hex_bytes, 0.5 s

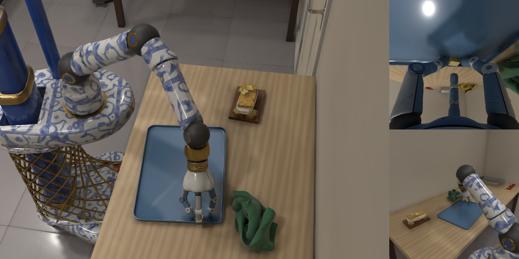R -24 1248 710, 1 84 -54, 86 -28 -42, 33, tips 0 -24 147, 21 12 147, -21 12 147. Base. Camera 1274, -2 77 64, 100 3 0

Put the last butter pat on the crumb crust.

800800800800800800E228008257F17E67F67EA82E7F57F3800800800
